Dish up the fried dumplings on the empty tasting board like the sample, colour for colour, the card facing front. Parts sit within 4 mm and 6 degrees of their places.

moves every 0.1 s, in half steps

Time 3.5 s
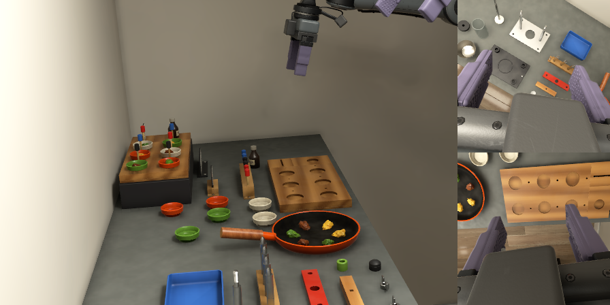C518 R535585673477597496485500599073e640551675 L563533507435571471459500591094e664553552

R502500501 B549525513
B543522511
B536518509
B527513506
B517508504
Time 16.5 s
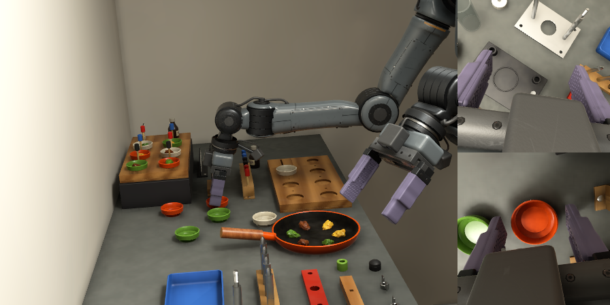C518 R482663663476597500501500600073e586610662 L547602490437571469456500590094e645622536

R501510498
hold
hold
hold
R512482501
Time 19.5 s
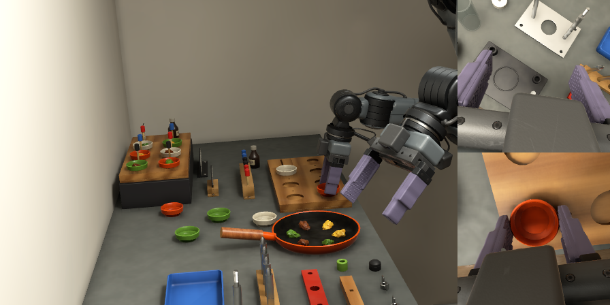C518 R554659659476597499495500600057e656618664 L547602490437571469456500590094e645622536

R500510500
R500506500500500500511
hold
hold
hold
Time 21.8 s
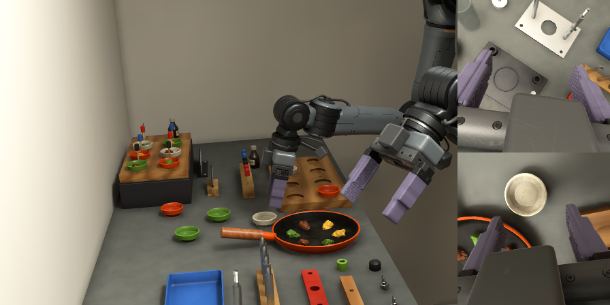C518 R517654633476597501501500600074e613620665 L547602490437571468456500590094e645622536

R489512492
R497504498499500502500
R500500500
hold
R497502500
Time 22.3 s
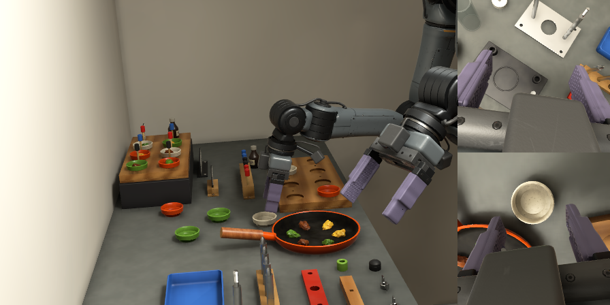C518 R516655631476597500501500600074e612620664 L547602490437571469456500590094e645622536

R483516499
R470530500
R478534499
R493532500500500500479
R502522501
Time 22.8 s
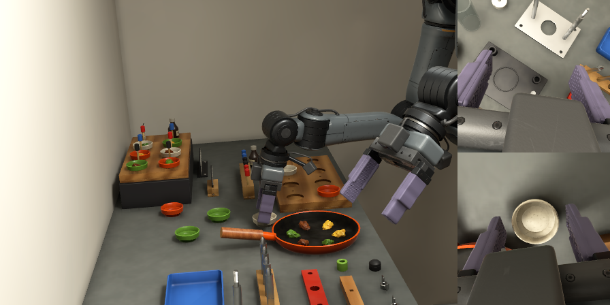C518 R511662631476597500501500600074e609619662 L547602490437571469456500590094e645622536

R502510501
hold
hold
hold
hold
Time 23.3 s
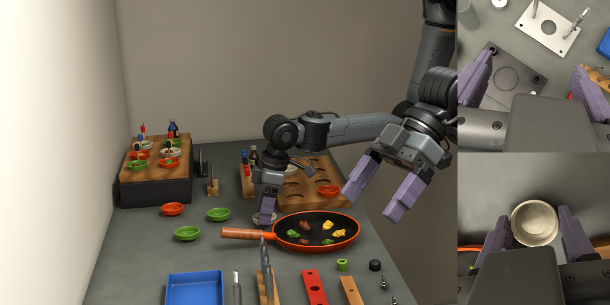C518 R511664631476597500501500600057e609619662 L547602490437571469456500590094e645622536

hold
hold
R504480505500502500500
R510460513500504500500
R524454531500506500500
R541456549500508500500
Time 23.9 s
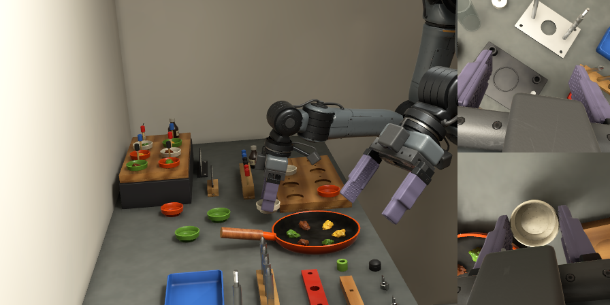C518 R514657635476597501504500600057e612620664 L547602490437571469456500590094e645622536

R554470564500508500500
R561484572500508500500
R563492573501510498500
R563496573501510498500
R561498575500510500500
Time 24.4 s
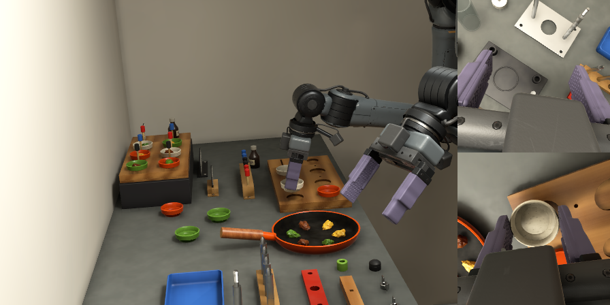C518 R532652657476597503513500599057e630622670 L547602490437571469456500590094e645622536

R561498575500510500500
R563498573501508498500
R561500575501508498500
R558504569500510500500
R553512563502510501500
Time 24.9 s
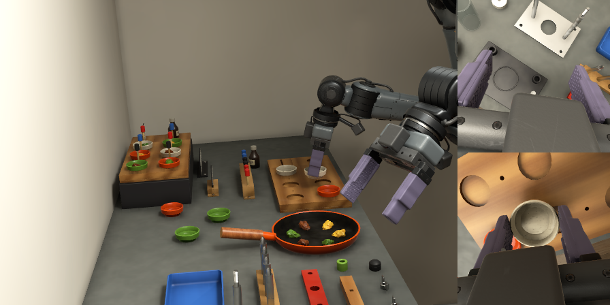C518 R549652677476597505522501598057e648620664 L547602490437571469456500590094e645622536

R537520544
R521524526501504498500
R507518510
R500508503
hold
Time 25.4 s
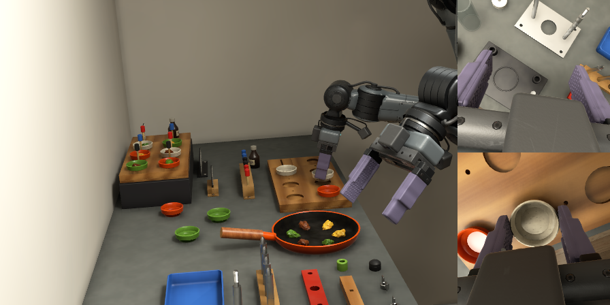C518 R553656682477597506524500597057e653619660 L547602490437571469456500590094e645622536

hold
hold
R497504500
R497510500
R500514500
R500514500
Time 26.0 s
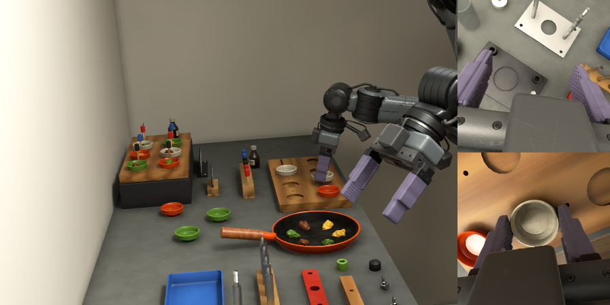C518 R553658682477597506524500597057e653619659 L547602490437571469456500590094e645622536

R500510500
R500506500499500502510
hold
hold
hold
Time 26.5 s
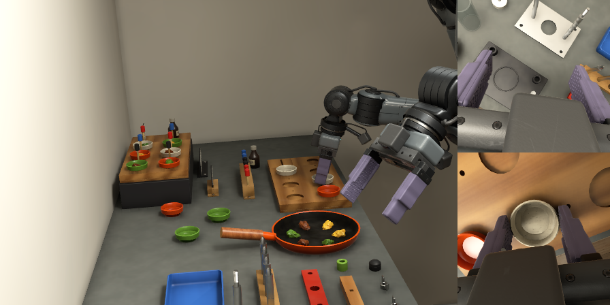C518 R553660682476597506524500597065e653619657 L547602490437571469456500590094e645622536

hold
hold
hold
hold
R500484500
R497470498
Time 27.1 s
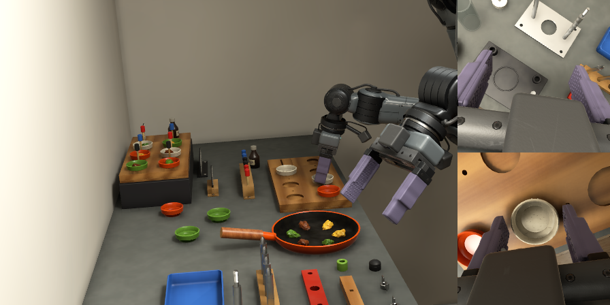C518 R553659682476597505524500597067e653619658 L547602490437571469456500590094e645622536

R483470489501502498500
R465478481501502498506
R441486468500504500500
R425494453499504502500
R414498447500504500500
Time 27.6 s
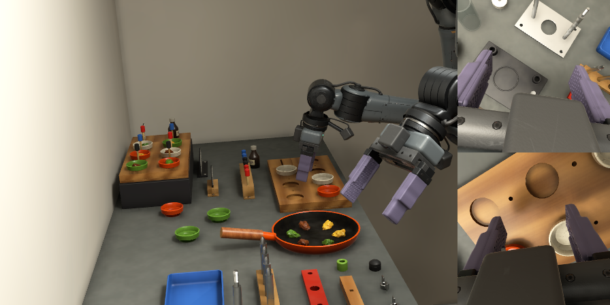C518 R538653673477597507527500596073e642621669 L547602490437571469456500590094e645622536

R413498446500506500500
R410498446499506502500
R413498446499506502500
R414498444500504500500
R413498446500504500500
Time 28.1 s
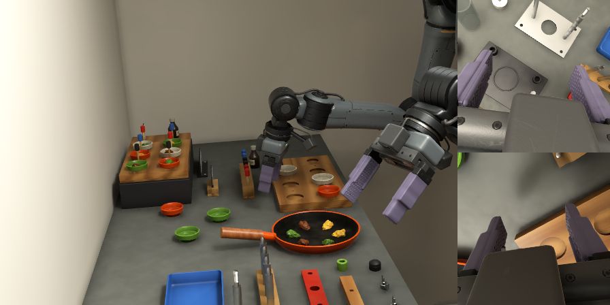C518 R514653658478597508533499595073e615620672 L547602490437571468456500590094e645622536

R413498446499506502500
R413498446499506502500
R417500447500504500500
R422502451500504500500
R442508464499504502500
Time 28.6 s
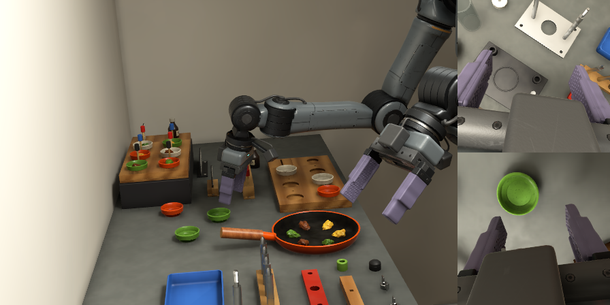C518 R491653643478597510537499593073e591612663 L547602490437571468456500590094e645622536

R464514478
R486512489
hold
hold
hold
R484518508
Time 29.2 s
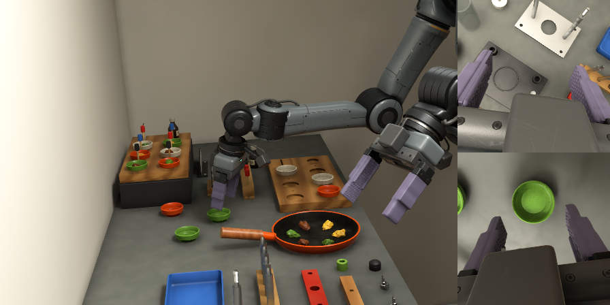C518 R488655641477597509538500593073e587610661 L547602490437571469456500590094e645622536

R469534514
R477536510
R493530502500500500479
R503520500
R501508498
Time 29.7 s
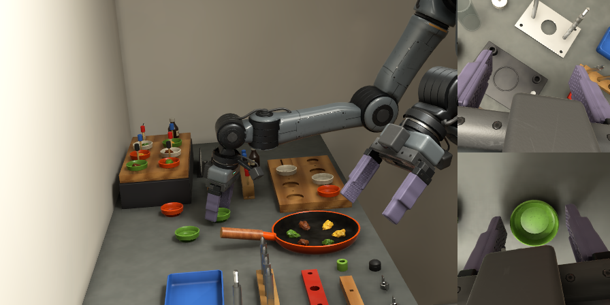C518 R484663643478597509538500593068e584608659 L547602490437571469456500590094e645622536

hold
hold
hold
R506480505500502500500
R513458513
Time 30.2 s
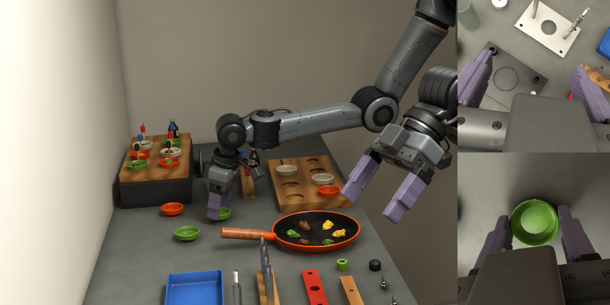C518 R484662643478597510538500592057e584608659 L547602490437571469456500590094e645622536

R531452531500502500500
R554458548
R569472561500504500500
R574486564
R575494567501504498500
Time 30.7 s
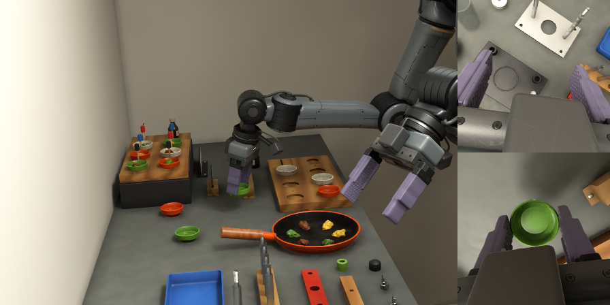C518 R497652655477597510541500591057e598616668 L547602490437571469456500590094e645622536

R576498568
R575498570500504500500
R576500568
R576500565501504498500
R575498567
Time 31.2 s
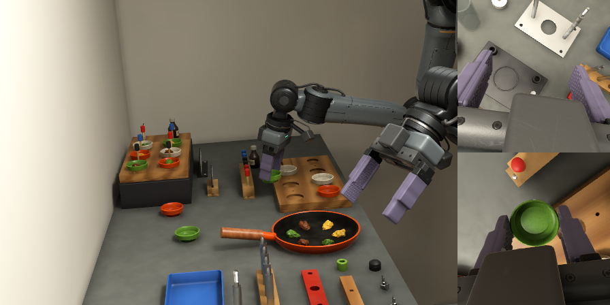C518 R520652676478597511544500590057e620621674 L547602490437571469456500590094e645622537

R575498570500504500500
R576500568
R576500565501504498500
R576500565501504498500
R571504565
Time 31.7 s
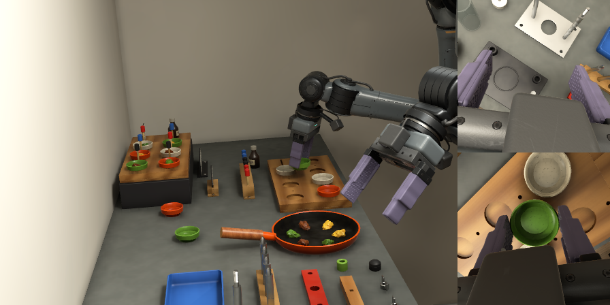C518 R541651695478597511546500589057e638621668 L547602490437571469456500590094e645622536

R565510557500504500500
R546520542
R525526524
R510518510
R502508504
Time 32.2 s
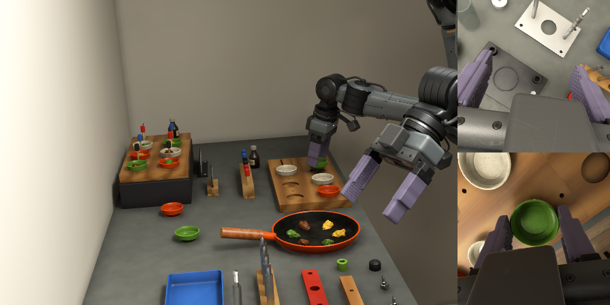C518 R552656705479597512548500588057e643621658 L547602490437571469456500590094e645622536

hold
R498500499
hold
hold
R500504500
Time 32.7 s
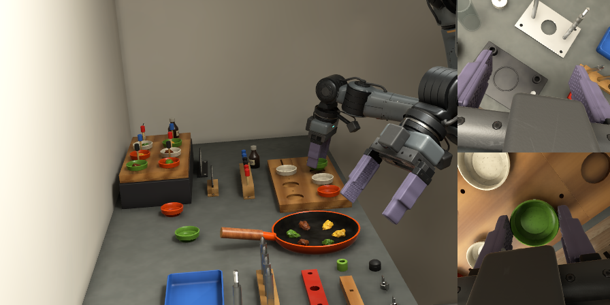C518 R552656705479597512548500588057e643621658 L547602490437571469456500590094e645622536

R500510500
R500514500
R500512500
R500510500
R500506500500500500510
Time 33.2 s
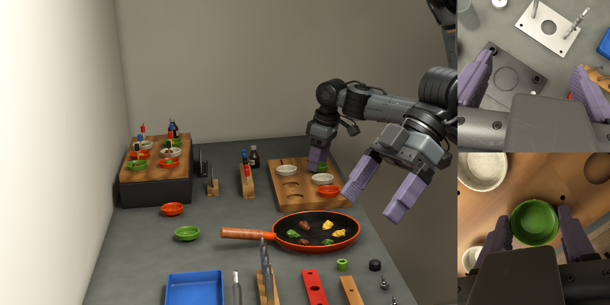C518 R552659705479597512548500588057e643621657 L547602490437571469456500590094e645622536

hold
hold
hold
hold
hold
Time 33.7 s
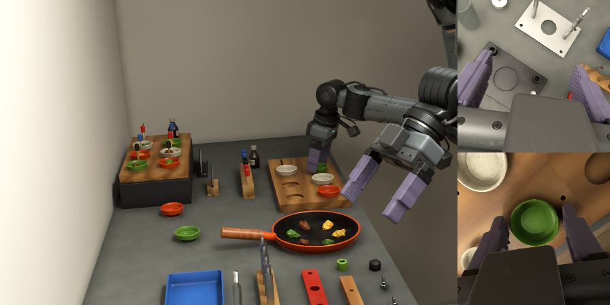C518 R552660705479597512548500588067e643621657 L547602490437571469456500590094e645622536

hold
hold
R500486500
R497470498
R483462492
R465460483502498501506
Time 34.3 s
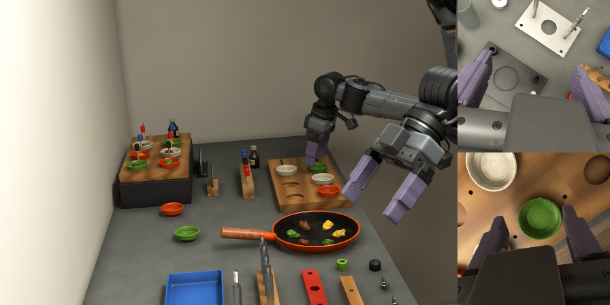C518 R550653704478597512548500588067e642621660 L547602490437571469456500590094e645622536

R437466470502496504500
R416474458502494504500
R405480453502492504500
R404484452501492506500
R404484452501492506500
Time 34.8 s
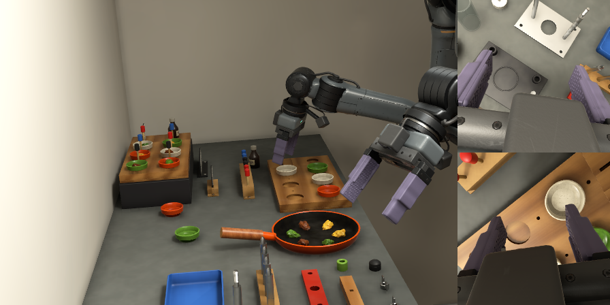C518 R526647692474596512542500591073e628621672 L547602490437571469456500590094e645622536

R404484452502492507500
R404484452502494507500
R404484452501494506500
R404484452501492506500
R403486449501492506500
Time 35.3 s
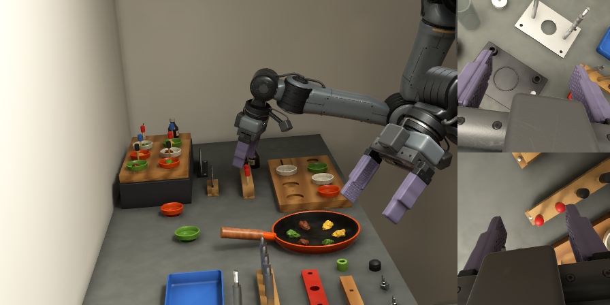C518 R502643679469594512537500593073e605617674 L547602490437571469456500590094e645622536

R404486452502492507500
R404484452502492507500
R404484452501492506500
R405488450501492506500
R406502451501492506500
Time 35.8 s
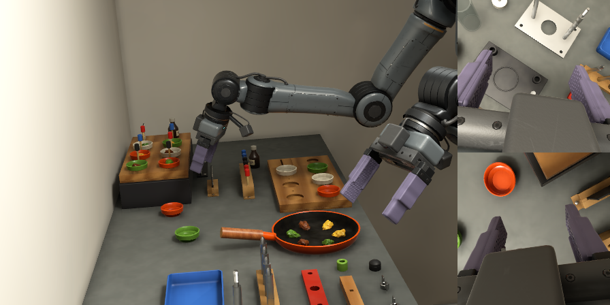C518 R475639666463592512530500595073e583607668 L547602490437571468456500590094e645622536

R412520453501494506500
R429544461502494507500
R451562472502492507500
R477564485499494504500
R492552494499496504500
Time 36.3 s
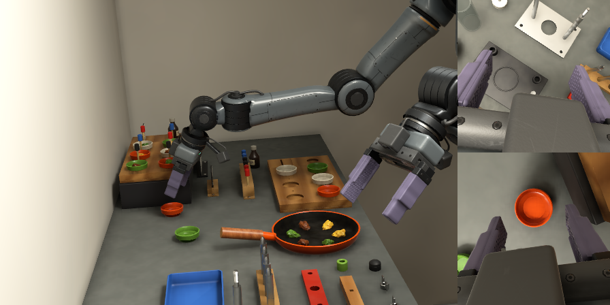C518 R457652657458590511524500597073e570597661 L547602490437571469456500590094e645622536

R498530499
hold
hold
hold
R482518504
R468534506
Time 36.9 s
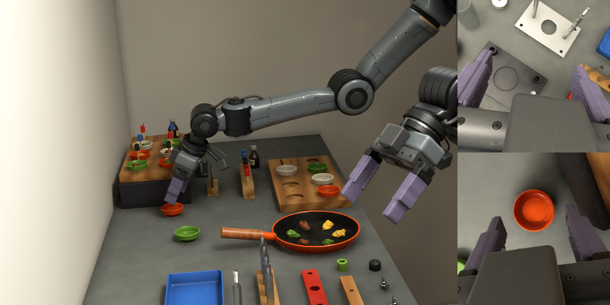C518 R456656657457590510523500597073e568595661 L547602490437571469456500590094e645622536

R475534503
R493530500500500500479
R503522500
R503510500
hold
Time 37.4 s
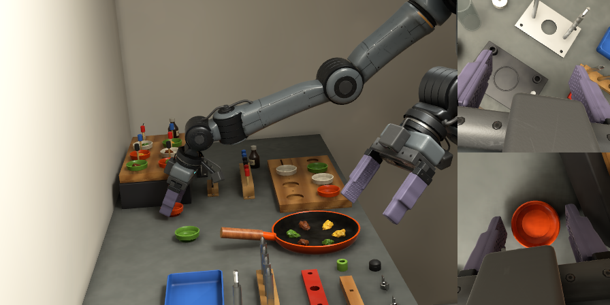C518 R453663657457590510523500597073e563589659 L547602490437571469456500590094e645622536

hold
hold
hold
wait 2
R502474501
R503446502
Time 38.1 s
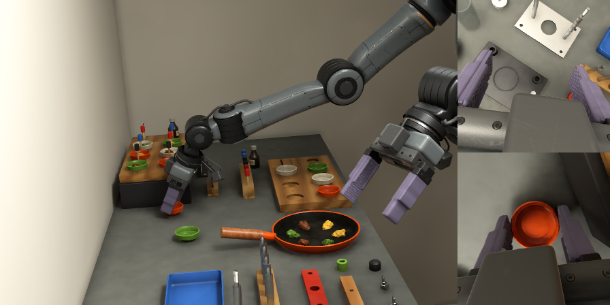C518 R453663657457590510523500597057e564591659 L547602490437571469456500590094e645622536

R514424505500498500500
R527410508
R551416516
R571432522
R591462526501498498500
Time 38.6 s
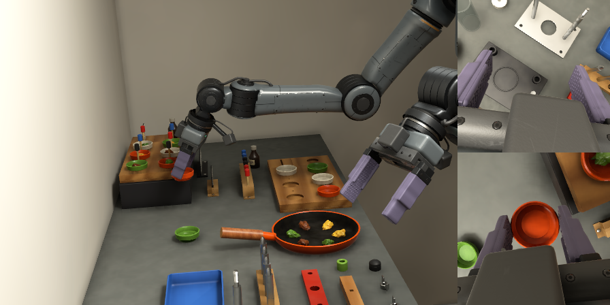C518 R464639661457590510522500597057e577603665 L547602490437571469456500590094e645622536

R600486531
R604500532498498499500
R604506532
R604508532
R604508532
